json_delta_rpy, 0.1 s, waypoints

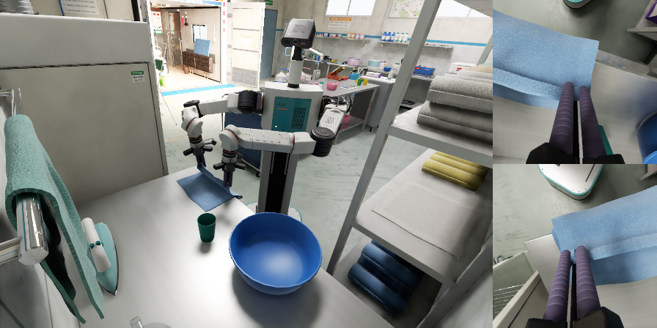R 309 -455 933, -14 12 -98, 26 96 8, 12. L 464 -295 933, 5 -4 -100, 26 96 -3, 12. Camera 1373 -169 1591, -86 -4 -51, -8 100 6

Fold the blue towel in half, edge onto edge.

{"right": {"position": {"x": 22.1, "y": -21.6, "z": -22.9}, "rotation": {"roll": -3.2, "pitch": -3.8, "yaw": -0.5}, "grip": 0.06}, "left": {"position": {"x": 24.0, "y": -23.0, "z": -23.4}, "rotation": {"roll": -3.8, "pitch": -3.4, "yaw": -0.6}, "grip": 0.05}}
